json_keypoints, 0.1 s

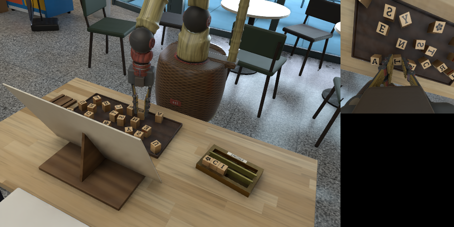R 510 -20 53, -1 0 -100, 34 -94 0, 25. Base. Camera 1265 405 668, -75 -30 -59, -42 90 7
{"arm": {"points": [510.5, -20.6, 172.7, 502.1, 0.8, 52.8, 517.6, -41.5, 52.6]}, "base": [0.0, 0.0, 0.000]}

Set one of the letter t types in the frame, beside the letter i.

{"arm": {"points": [510.4, -20.7, 197.2, 506.2, -11.0, 77.2, 513.2, -30.0, 77.1]}}
